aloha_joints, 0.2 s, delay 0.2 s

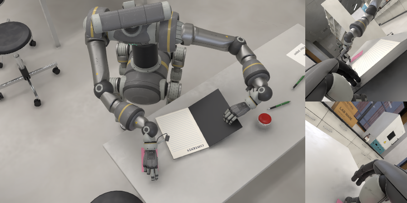R joints 108 -11 -75 51 7 -55 66, 872 184 20, 34 6 -94, 92 16 35, 31, tips 12 18 104, 20 62 105, 5 62 105, -8 34 55, -18 33 50. L joints 9 70 37 84 132 -79 -84, 567 498 73, 18 -31 -93, -47 80 -36, 24, tips 13 -21 105, 18 -58 105, 4 -58 105, -11 -59 102, -23 -60 92. Torso joints 65. Camera 1526 327 1405, -60 -12 -79, -15 99 -4
[0.149, 1.225, 0.652, 1.460, 2.296, -1.374, -1.473, 0.30, 0.013, -0.021, 0.105, 0.018, -0.058, 0.105, 0.004, -0.058, 0.105, -0.011, -0.059, 0.102, -0.023, -0.060, 0.092, 1.878, -0.190, -1.301, 0.891, 0.123, -0.967, 1.153, 0.39, 0.012, 0.018, 0.104, 0.020, 0.062, 0.105, 0.005, 0.062, 0.105, -0.008, 0.034, 0.055, -0.018, 0.033, 0.050, 0.065]

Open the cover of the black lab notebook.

[0.150, 1.227, 0.650, 1.459, 2.297, -1.373, -1.474, 0.30, 0.013, -0.020, 0.104, 0.018, -0.058, 0.105, 0.004, -0.058, 0.105, -0.011, -0.059, 0.102, -0.023, -0.060, 0.092, 1.903, -0.030, -1.439, 1.190, 0.257, -0.939, 1.134, 0.42, 0.013, 0.015, 0.104, 0.020, 0.062, 0.105, 0.005, 0.062, 0.105, -0.008, 0.034, 0.055, -0.018, 0.033, 0.050, 0.065]
